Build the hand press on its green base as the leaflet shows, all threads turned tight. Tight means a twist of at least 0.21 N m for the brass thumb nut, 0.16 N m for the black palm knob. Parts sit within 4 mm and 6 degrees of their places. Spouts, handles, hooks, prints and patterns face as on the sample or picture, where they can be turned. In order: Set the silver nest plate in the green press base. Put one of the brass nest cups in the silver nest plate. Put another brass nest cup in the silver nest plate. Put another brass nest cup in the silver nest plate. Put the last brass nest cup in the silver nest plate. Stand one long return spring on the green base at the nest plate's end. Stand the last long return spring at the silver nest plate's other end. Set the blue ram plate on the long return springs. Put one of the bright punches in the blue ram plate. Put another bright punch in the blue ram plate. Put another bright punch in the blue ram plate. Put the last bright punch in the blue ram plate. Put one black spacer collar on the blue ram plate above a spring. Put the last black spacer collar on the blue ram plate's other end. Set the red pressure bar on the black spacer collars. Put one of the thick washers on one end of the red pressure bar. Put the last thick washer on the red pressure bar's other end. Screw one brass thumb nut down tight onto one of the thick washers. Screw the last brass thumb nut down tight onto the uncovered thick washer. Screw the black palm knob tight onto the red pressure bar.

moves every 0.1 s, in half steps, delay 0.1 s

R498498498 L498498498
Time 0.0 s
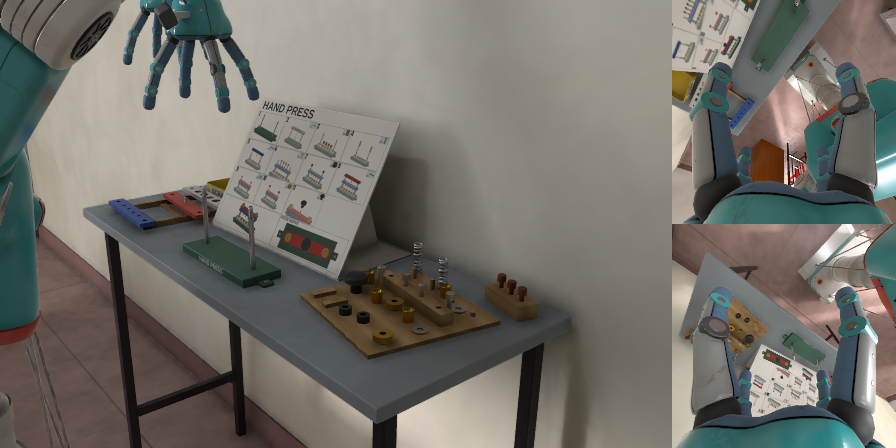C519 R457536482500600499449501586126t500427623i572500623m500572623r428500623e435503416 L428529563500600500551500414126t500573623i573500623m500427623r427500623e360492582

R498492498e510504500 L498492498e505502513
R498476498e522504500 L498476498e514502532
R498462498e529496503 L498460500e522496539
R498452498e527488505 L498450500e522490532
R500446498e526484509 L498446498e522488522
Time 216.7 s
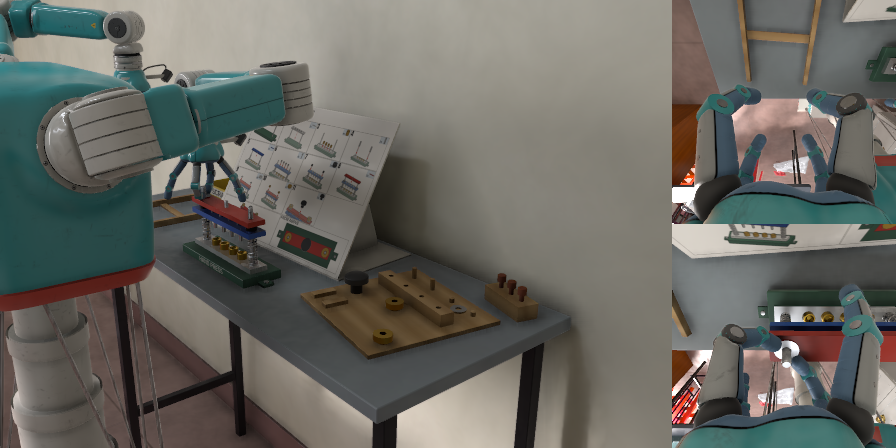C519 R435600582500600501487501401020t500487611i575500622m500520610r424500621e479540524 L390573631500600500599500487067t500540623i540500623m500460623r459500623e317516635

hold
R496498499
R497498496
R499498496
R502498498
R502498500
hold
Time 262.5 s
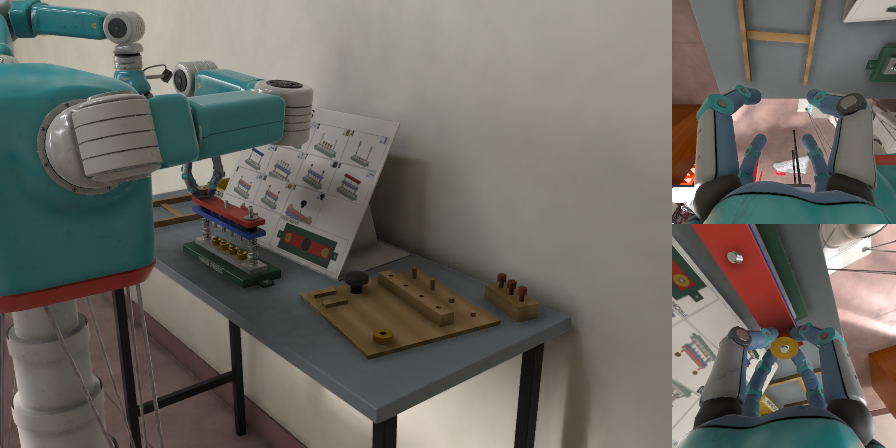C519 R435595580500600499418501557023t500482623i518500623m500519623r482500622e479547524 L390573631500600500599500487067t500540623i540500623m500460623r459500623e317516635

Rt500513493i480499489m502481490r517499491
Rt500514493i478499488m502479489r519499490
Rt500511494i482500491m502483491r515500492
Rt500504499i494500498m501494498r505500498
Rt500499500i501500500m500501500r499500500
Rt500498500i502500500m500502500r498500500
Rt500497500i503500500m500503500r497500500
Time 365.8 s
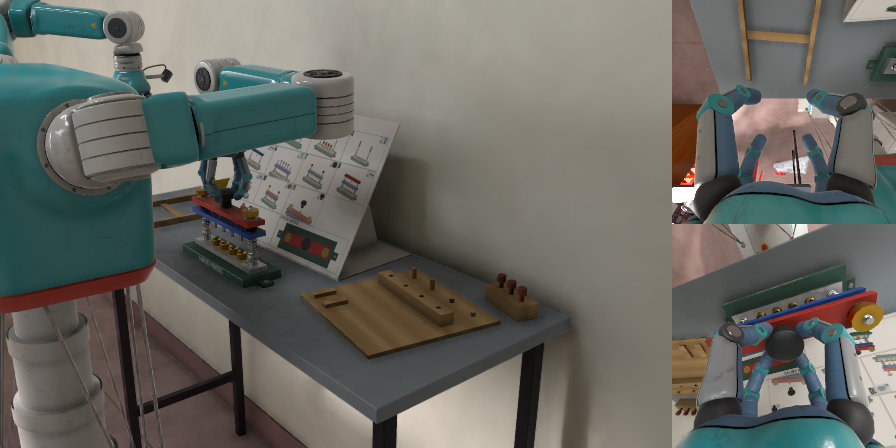C519 R449593563500600499567500574036t500475623i526500623m500524623r476500623e496541508 L390573631500600500599500487067t500540623i540500623m500460623r459500623e317515635

R500498502502608500500
R500496502502608500500
R500496502500606500500
R500498502500606500500
R500496502500606498500
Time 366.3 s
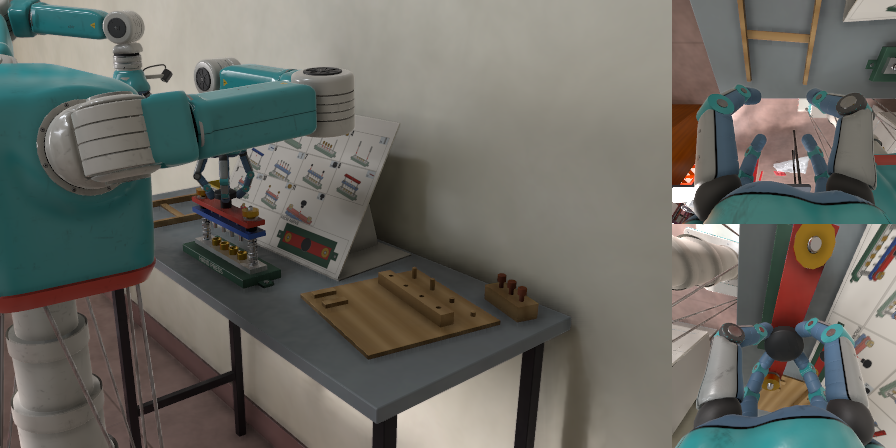C519 R449593563500600500598500483036t500475623i525500623m500524623r476500623e496540508 L390573631500600500599500487067t500540623i540500623m500460623r459500623e317515635

R500496502500606498500
R500496502502606498500
R502496502502608500500
R502496502500608500500
R502496502500604500500
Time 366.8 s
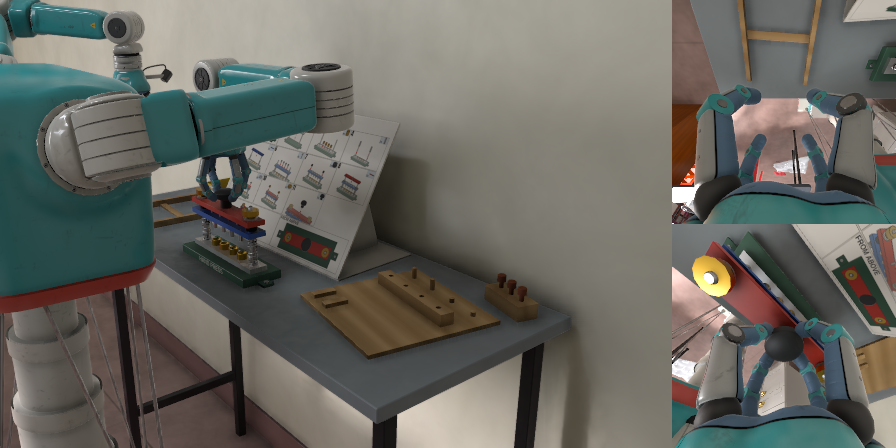C519 R449593563500600500546500411036t500475623i525500623m500524623r476500623e496539508 L390573631500600500599500487067t500540623i540500623m500460623r459500623e317515635

R502496502500590498500i481499493m501483493r517499493
R502496502500574498500i481499493m501483493r517499493
R502496502500566500500i481499492m501483492r517499492
R502496500502566500500i481499492m501482493r516499493
R502496500502566498500i481499492m501482492r516499493
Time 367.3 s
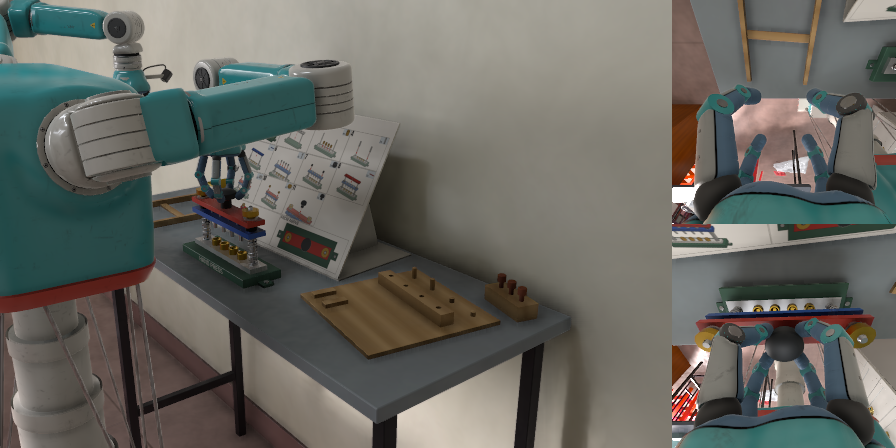C519 R449593563500600500472500404036t500475623i525500623m500525623r476500623e496538508 L390573631500600500599500487067t500540623i540500623m500460623r459500623e317515635

R502496500500560498500i481499492m501482492r516499493
R502496500500538500500i481498492m501482492r516498493
Ri481498492m501482492r516498493
Ri481498492m501482492r516498493
Ri481498492m501482492r516498493
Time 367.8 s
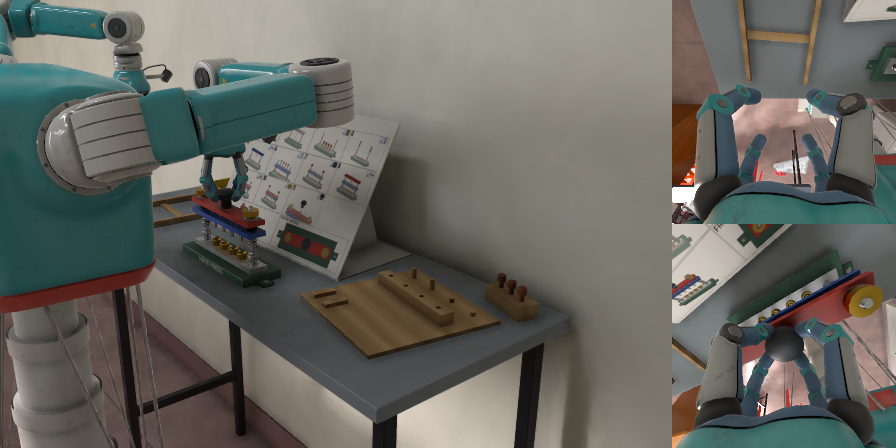C519 R449593563500600500440500420036t500475623i525500623m500525623r476500623e496537508 L390573631500600500599500487067t500540623i540500623m500460623r459500623e317515635

R502496500500506500500i481498492m501482492r516498493
R502496500500540500500i481498492m501482492r516498493
R502496500500578500500i481498492m501482492r516498493
R502496500500594500500i481498492m501482492r516498493
R502496500500596500500i481498492m501482492r516498493
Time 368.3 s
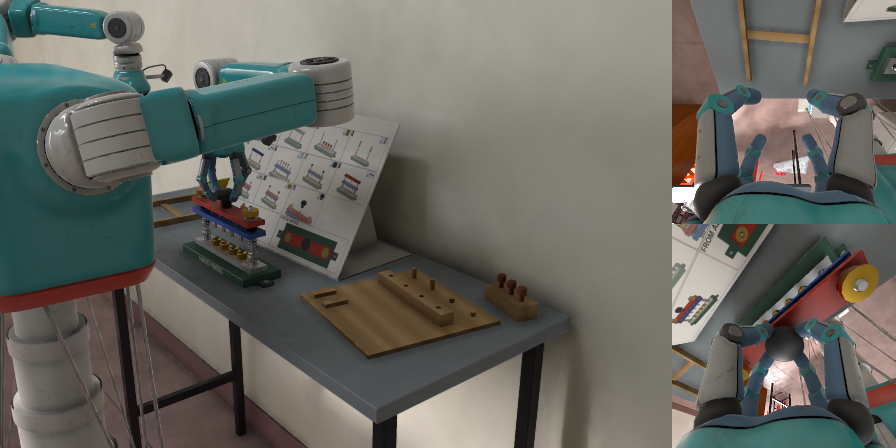C519 R449593563500600500414500449036t500475623i525500623m500525623r476500623e496536508 L390573631500600500599500487067t500540623i540500623m500460623r459500623e317515635

R502496500500584498500i481498492m501482492r516498493
R502496500500572498500i481498492m501482492r516498493
R502496500500568500500i481498492m501482492r516498493
R502496498500566500500i481498492m501482492r516498493
R500496500502566500500i481498492m501482492r516498493
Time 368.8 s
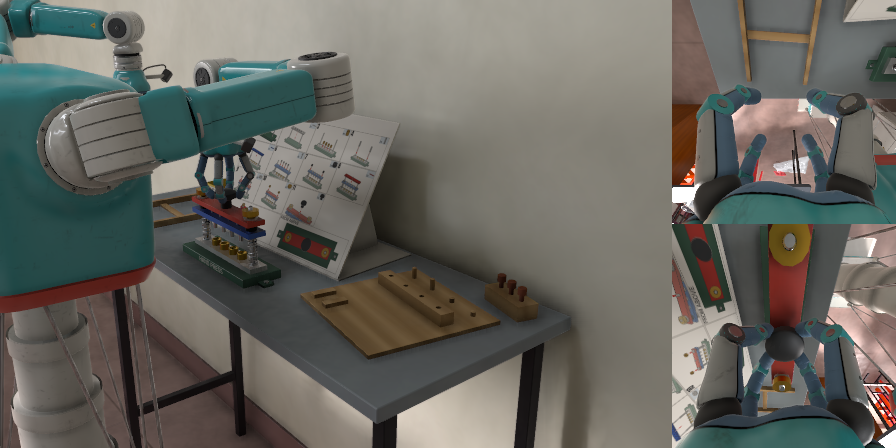C519 R449593563500600499404500527036t500475623i525500623m500525623r476500623e495535508 L390573631500600500599500487067t500540623i540500623m500460623r459500623e317515635

R500496500502562500500i481498492m501482492r516498493
R500496500500538500500i481498491m501482492r516498493
R500496500i481498491m501482492r516498493
Ri481498492m502482492r516498493
Ri481498492m502482492r516498493
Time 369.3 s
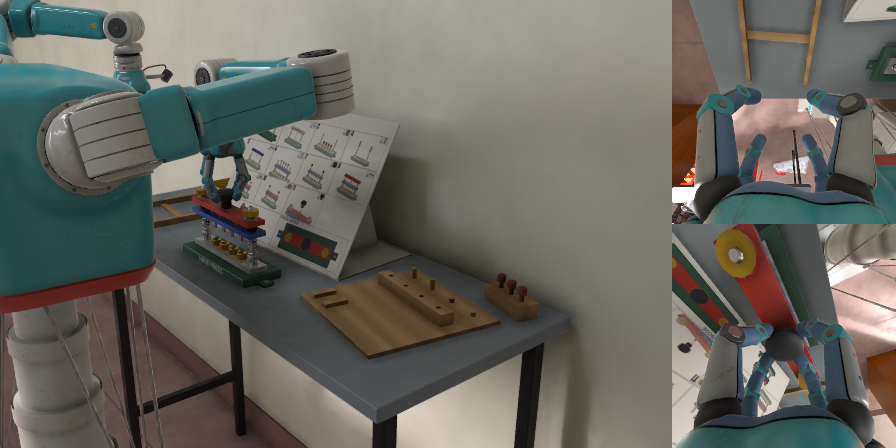C519 R449593563500600500415500553036t500475623i525500623m500525623r476500623e495534508 L390573631500600500599500487067t500540623i540500623m500460623r459500623e317515635

Rt500510496i485498494m501487494r512498495
Rt500503499i495499499m500495499r504499499
Rt500499500i501500500m500501500r499500500
Rt500498500i502500500m500502500r498500500
Rt500497500i503500500m500503500r497500500
R500498498500502500500t500496500i503500500m500504500r496500500
Rt500496500i503500499m500504500r495500500
R498498498
hold
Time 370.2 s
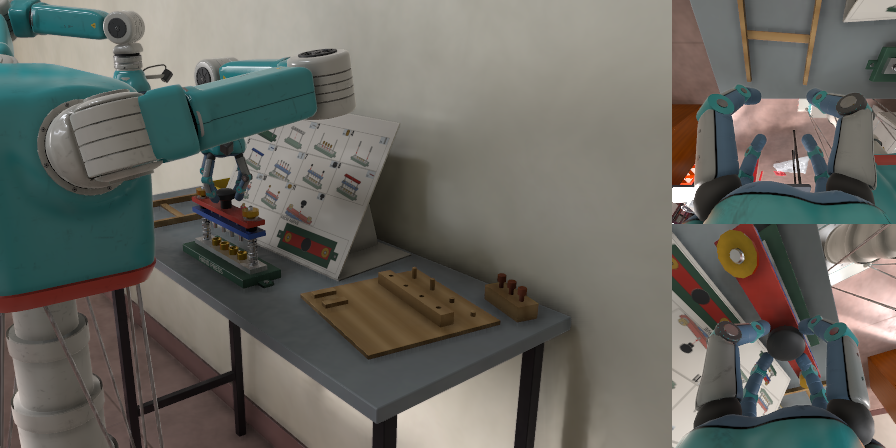C519 R449592563500600500416500554047t500470623i530500623m500530623r471500623e495534508 L390573631500600500599500487067t500540623i540500623m500460623r459500623e317515635

Rr498500500
R498498498500492500500
R500498498500458500500
R500498498500420500500
R500496500500402500500
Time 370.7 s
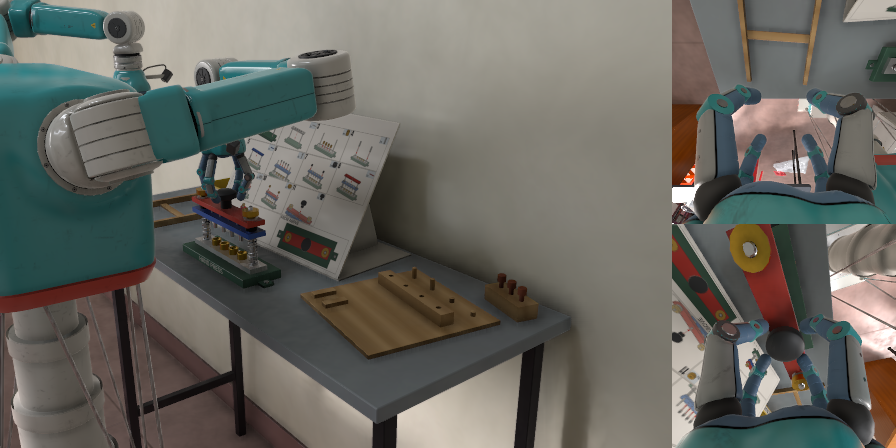C519 R449593563500600499401500515049t500469623i531500623m500531623r469500623e495535508 L390573631500600500599500487067t500540623i540500623m500460623r459500623e317515635

R498496500500398500500
R498498500502398500500
R498498498502398500500
R500498498500398500500
R500498498500398500500
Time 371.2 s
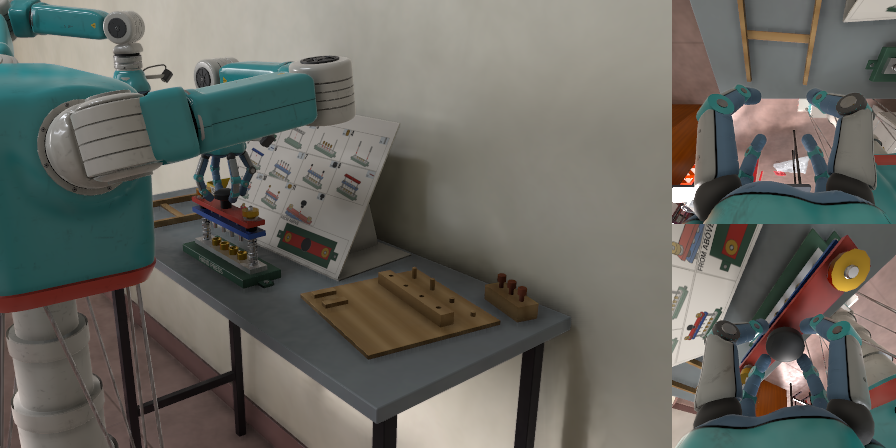C519 R449593563500600500425500434049t500469623i531500623m500531623r468500623e496537508 L390573631500600500599500487067t500540623i540500623m500460623r459500623e317515635

R498496498500398500500
R498496498500398500500
R500498500500398500500
R500498500500406500500
R498498498500442500500
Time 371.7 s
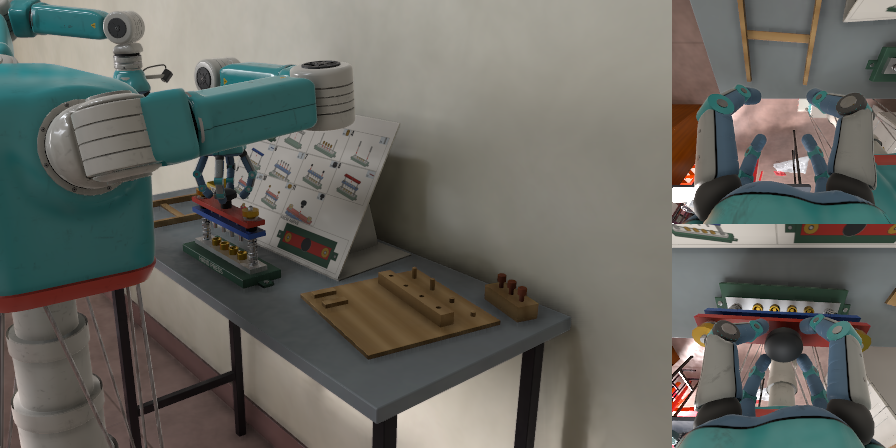C519 R449592563500600499510499400049t500469623i531500623m500531623r468500623e496539508 L390573631500600500599500487067t500540623i540500623m500460623r459500623e317515635

R498498498
hold
R500498500502500500500t500504500i497500500m500495500r503500500
Rt500505500i490500500r510500500
Rt500505500m500495500
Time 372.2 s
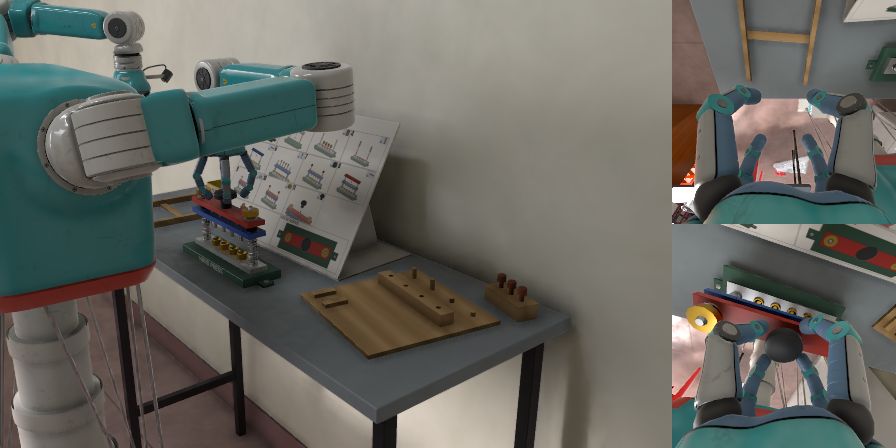C519 R449593563500600500519500402041t500473623i527500623m500528623r472500623e496539508 L390573631500600500599500487067t500540623i540500623m500460623r459500623e317515635

Rt500505500i496500500m500494500r505500500
Rt500505500m500499500r498500500
Rt500503499i495500498m500494498r506500498
Rt500507497i487500495m500487495r515500495
Rt500510495i483500493m500482492r520500492
Rt500508496i488500495m500486494r515500494
Rt500507497m500487495
R500498498500504500500
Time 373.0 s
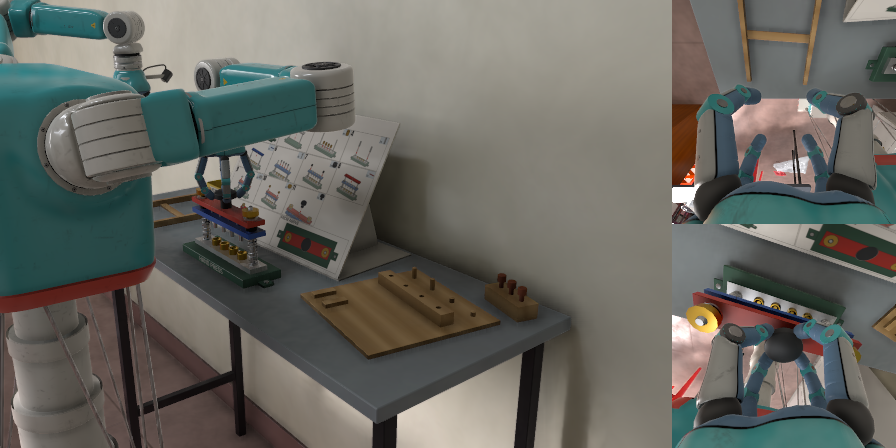C519 R449593563500600500519500402036t500476623i523500622m500525623r474500623e496539508 L390573631500600500599500487067t500540623i540500623m500460623r459500623e317515635

R500498498500520500500
R500498498500536500500t500508497i487500495m500486495r516500494
R498498498500544498500t500509496i486500494m500484494r518500493
R498498500500544498500t500511496i484500494m500483493r519500492
R500498500500528500500i483500493m500483493r519500492
